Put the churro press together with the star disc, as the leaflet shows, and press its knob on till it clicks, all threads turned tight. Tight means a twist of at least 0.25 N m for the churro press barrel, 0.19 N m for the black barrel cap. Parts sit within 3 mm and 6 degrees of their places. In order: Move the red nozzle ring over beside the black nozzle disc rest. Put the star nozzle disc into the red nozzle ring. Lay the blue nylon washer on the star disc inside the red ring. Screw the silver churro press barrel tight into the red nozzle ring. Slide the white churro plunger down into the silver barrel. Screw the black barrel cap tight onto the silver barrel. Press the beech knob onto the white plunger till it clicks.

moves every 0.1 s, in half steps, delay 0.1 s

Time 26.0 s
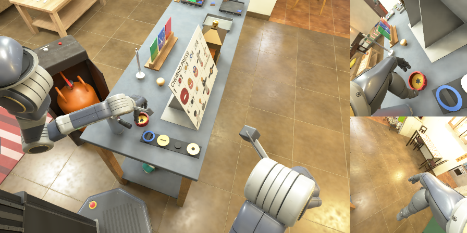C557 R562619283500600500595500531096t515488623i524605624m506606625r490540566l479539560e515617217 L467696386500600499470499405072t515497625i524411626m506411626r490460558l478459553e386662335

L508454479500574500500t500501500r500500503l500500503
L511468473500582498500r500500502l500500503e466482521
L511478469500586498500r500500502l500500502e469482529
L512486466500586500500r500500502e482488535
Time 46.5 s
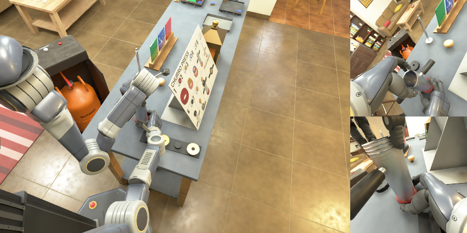C557 R468711386435563544553496584060t515512625i523587628m506586625r490543556l478542551e473652270 L466673388501600500571499430063t515492624i524415626m506414625r490460566l479461559e441660316

L497500495500474502500
hold
hold
hold
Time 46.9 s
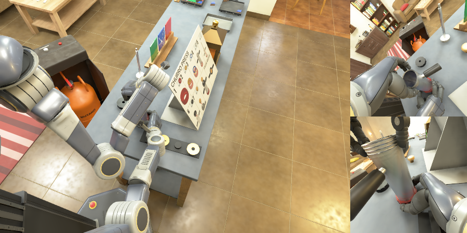C557 R468711386435563544553496584060t515512625i523587628m506586625r490543556l478542551e473652270 L466673387500600500586500448063t515492624i524415626m506414625r490460566l479461559e451653312

L498498498500502500500i500504500m500504500e506494491
Lm500505500e508490487
L499500496500504500500i500504500e508490487
Li500505500m500505500e506492487
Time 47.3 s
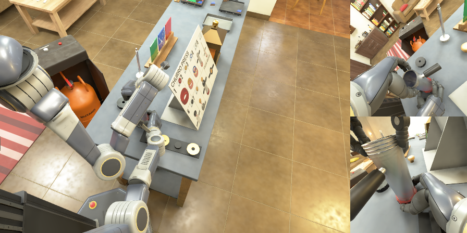C557 R468711386435563544553496585060t515512625i523587628m506586625r490543556l478542551e473652270 L466673387500600500585500447059t515492624i524418626m506418625r490460566l479461559e453652309

L498498498500502500500i500505500m500505500
Rt503537491i498491500 L498498498500504500500i500505500m500505500e508490489
Li500506500m500505500e509488485
L498498498500506498500m500504500e507488485
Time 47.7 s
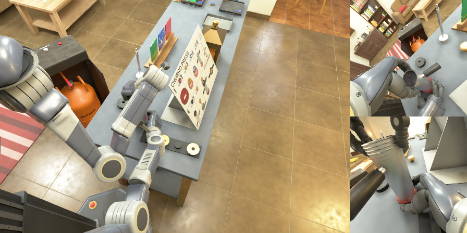C557 R468711386435563544553496584060t516512625i523587628m506586625r490543556l478542551e473652270 L466673387499600500584500445054t515492624i524423626m506424625r490460566l479461559e454650307

L500498498500522498500i500500499m500505500e496490475
L501500496500540500500i500502499m500499500e475502471
L499500496500564500500t500489499i500506499m500502499r500500499
L498500500500582500500t500481499i499511499m500505499r500500497l500500497
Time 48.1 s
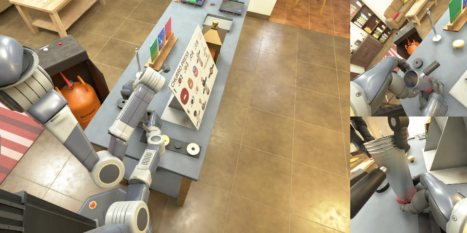C557 R468711386435563544553496584060t517512625i522587628m505586625r490543556l478542551e473652270 L466674387500600499569499428053t516493624i524424625m506426625r490460566l479461559e448651302

L498502500500596500500t501477497i499513498m500509497l501500497e398550505
L500502498500604498500t501479498i499514498m500508498r500500497
Rt500537491 L503500496500606498500t502478497i499517497m500510497r500500497l501499498
L502500498500604500500l501499498
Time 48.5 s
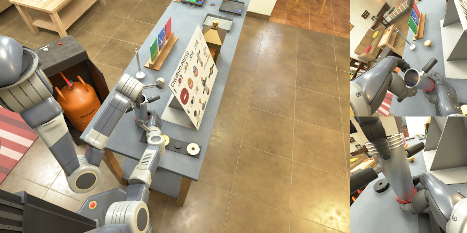C557 R468711386436563544553496584060t516512625i522587628m505586625r490543556l478542551e473652270 L466674387500600500513500401048t515489624i524424625m506428624r490460563l479461556e430659304

L503500496500606500500i498517497r500500497l500500498
L503500494500608500500m499508498r500500497l500500498
L503500494500610498500
L501500496498612498500r500499498l500499498
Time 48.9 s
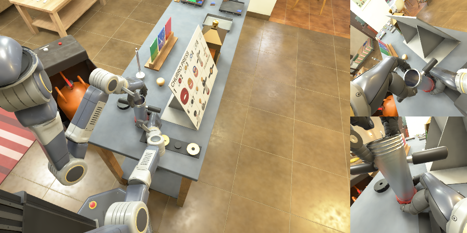C557 R468710386436563544553496584060t515512625i523587628m506586625r490543556l478542551e473653270 L467674388500600501430500428047t515489624i524425626m506429625r491460559l479460554e417665316

L499502496498612500500
L497502493498610500500
L495502491498608500500r499499499l500499499
Ri499493500 L495500491498608500500
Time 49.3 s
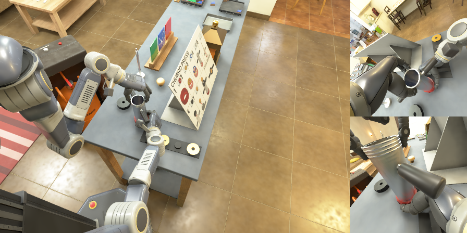C557 R468710386436563544553496584060t514511625i523586628m506586625r490543556l478542551e473653270 L468674388501600501400500504047t515489624i524425626m505429625r491459557l479459552e403666345

L495500491498608500500e433438655
L495502493498610502500t503477497r500499499e440410662
L493502493498610502500e467390659
L491502494498608502500e508398629
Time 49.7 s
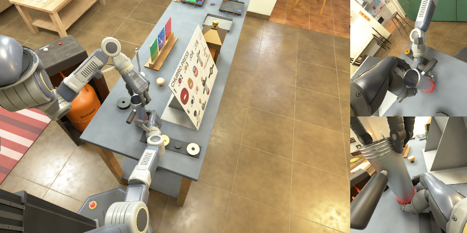C557 R468710386436563544553495585060t514511625i523586628m506586625r490543556l478542551e473653270 L468674387501600500435500576047t515489624i524425626m505429625r490458556l478458551e391648379

Rt504538490 L491502494500602502500e536410599
L492502497500594502500e553430572
L494502499500576502500
L494502497500554500500
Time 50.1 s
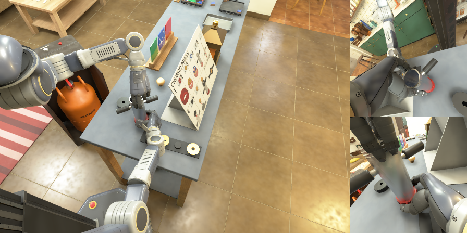C557 R468710386436563544553496585060t516512625i523587628m506586625r490543556l478542551e473652270 L467674386500600500504500600047t515489624i524425626m505430625r490458556l478458551e401633396

L494502497500528500500
hold
hold
Lt502481498i499513497m501506498r500499500
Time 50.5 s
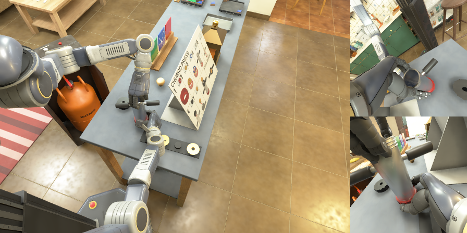C557 R468711386436563544553496585060t516512625i523587628m506586625r490543556l478542551e473652270 L467674386500600499522501597047t515490624i524425626m505430625r490458556l478458551e403631397

L496502499500496500500t501493499i499505499m500502499
Lt500501500i500499500m500499500r500501500
L496500499500492500500t500501500i500497500m499498500r500501500
L498500500500476502500t501502500i500496500m500497500
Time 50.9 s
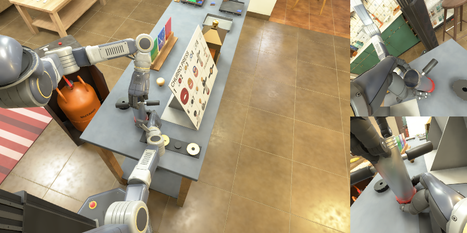C557 R468711386436563544553496585060t516512625i523587628m506586625r490543556l478542551e473652270 L467674386500600499520501598051t513492624i524424626m505428625r490458556l478458551e403632397

Rt501537490 L498502498500456502500t501503500i500496500m500496500
L498500498502432500500t502505500i500491500m501487500r500501502l500501503
L498498500502414500500t501504500i500493500m501486500r500501506
L500498498500402500500t500499500l501502506
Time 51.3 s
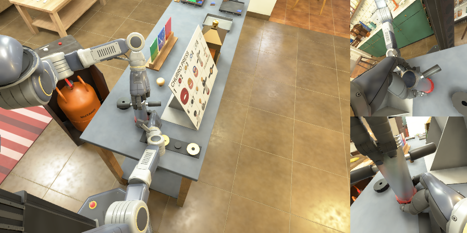C557 R468711386436563544553496585060t516512624i523587628m506586625r490543556l478542551e473652270 L467674387500600500473500596066t515496624i524415626m506416625r490459559l478459553e393637390

L500498498500394500500t500496500m500497500e439556418
L500498498500392500500t500495500m500502500r500500502l500500503
L500498498500390500500r500500502l500500502
L500498498500390500500r500500502l500500502e479556389
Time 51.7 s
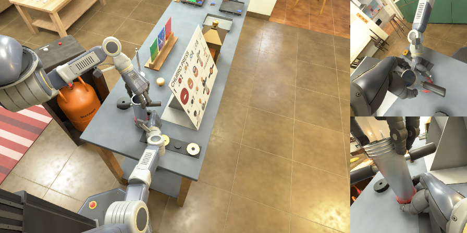C557 R468711386436563544553496584060t516512624i523587628m506586625r490543556l478542551e473652270 L467675387500600499411500546063t515492624i524414626m506414625r490460563l478460558e381649370

L500498498500390500500r500500502
Rt500537491i500492500 L498500498500390502500r500500502
L498498500502390502500
L498498502502390502500
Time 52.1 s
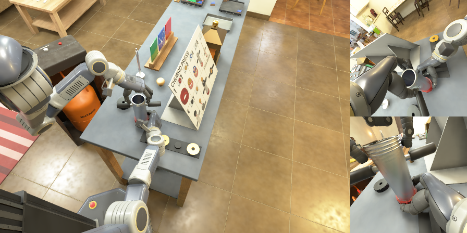C557 R468711386435563544553496584060t515512624i523587628m506586625r490543556l478542551e473652270 L467675387500600499406500466062t515492624i524414626m506414625r490460566l479460559e384660346

L496498501500390502500
L496498501500390502500
L496500501502388502500
L494502499502388502500
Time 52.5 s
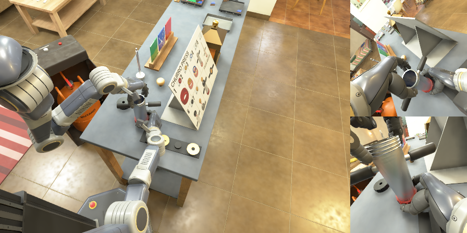C557 R468711386435563544553496584060t515512624i523587628m506586625r490543556l478542551e473652270 L467674388501600499463500407062t515492624i524414626m506414625r490460566l479460559e397665336

L494502497500388502500
L495502495499388504500e645500434
L495502493497390504500
L495502493497396504500e645464434
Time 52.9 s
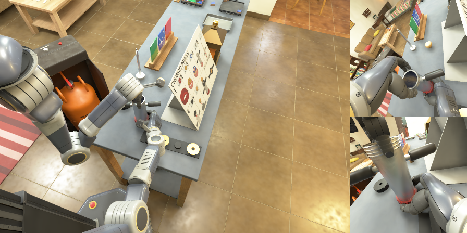C557 R468711386435563543553496585060t515512624i523587628m506586625r490543556l478542551e473652270 L467674388502600500544499410063t515492624i524414626m506415625r490460566l479460559e426666324

L495502495499406504500e642444431
L497504493499428504500e618438441
L497502493500450502500e584446462
L497500495500474502500
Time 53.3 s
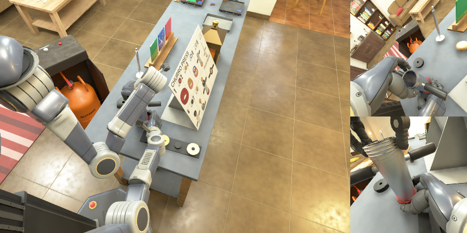C557 R468711386435563544553496584060t515512624i523587628m506586625r490543556l478542551e473652270 L466674387500600500586500448063t515492624i524414626m506415625r490460566l479460559e451654312

hold
hold
hold
Lt500499500i500503499m500504500e505494493
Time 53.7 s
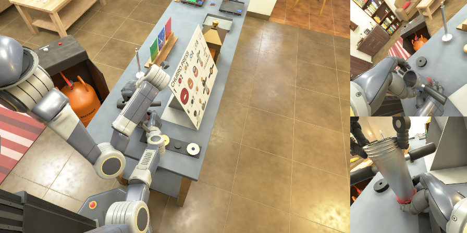C557 R468711386435563544553496584060t515512624i523587628m506586625r490543556l478542551e473652270 L466674387500600500587500451063t515492624i524414626m506415625r490460566l479460559e452653312

L498500498500502500500i500504499m500505500
L498500498500504500500i500505500e508490489
Li500506500m500505500e511488486
L498498498500504500500m500505500
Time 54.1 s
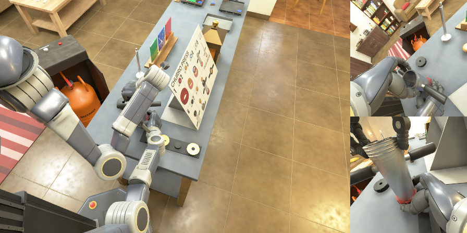C557 R468711386435563544553496584060t515512624i523587628m506586625r490543556l478542551e473652270 L466674387500600500586500450058t515492624i524419625m506419625r490460566l479460559e453652310

Li500505500e506490489
L498498498500502500500i500505500m500505500
L499498496500506500500m500504500e507488485
L498498498500522500500t500498500i500499500m501500500e499488471
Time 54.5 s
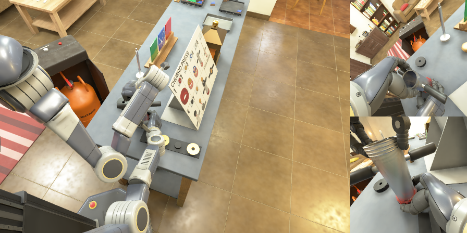C557 R468711386435563544553496584060t515512624i523587628m506586625r490543556l478542551e473652270 L466674387499600500585500447053t515493624i524425625m506425625r490460566l479460559e455649307

L500500498500542498500t500489500i500502500m500502500r500500499l500500499e477502470
L500500498500566498500t500480498i499507499m500505498r500500497l500500497
L498500498500586500500t500476497i499512498m500510497
L498502498500598500500t500478497m500511497r500500497
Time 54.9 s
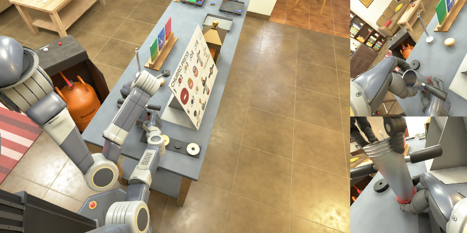C557 R468711386435563544553496584060t515512624i523587628m506586625r490543556l478542551e473652270 L466674387500600499559499419050t516489624i524423625m506424625r490460564l479460558e448651302

L498502500500606500500t500478497i499514498m500512497r500500497l501499498e385548521
Rt502537491 L498502498500608500500l501499498
L500500498500606500500r500500497l501499498
L500500498498606500500
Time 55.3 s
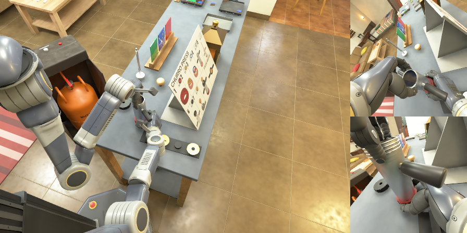C557 R468711386436563544553496584060t515512624i523587628m506586625r490543556l478542551e473652270 L467674387500600500484500401050t516489624i524424625m506425625r490460561l479460555e424661306

L501502496498608500500t500477497r500500497l500500498
L501500496500610498500
L499500496500612498500
L497500495500612498500r499499498l500499498
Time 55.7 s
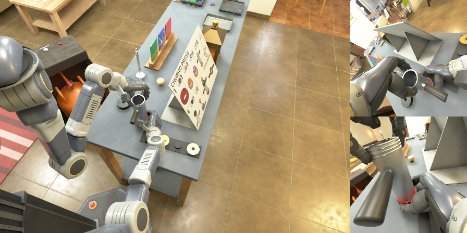C557 R468711386436563544554496584060t515512624i523587628m506586625r490543556l478542551e473652270 L468674387500600501411500454050t515489624i524425626m506425625r491460558l479459553e415666321

L495500495498610500500e420502647
L495502493498610502500
L493502493498610502500r500498499
L495502495498610500500
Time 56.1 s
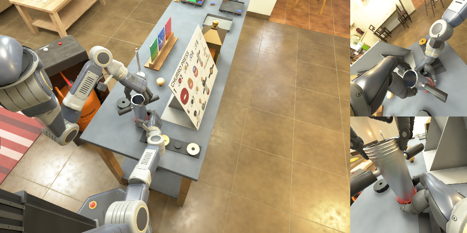C557 R468711386436563544553496584060t515512624i523587628m506586625r490543556l478542551e473652270 L468674387500600501406500535050t515489624i524425626m506425625r490458556l478458551e399663353

L495502495498610500500e458424649
L495502495498610502500e464392660
L490502496498610502500e495380647
L490502498498606502500e535408605
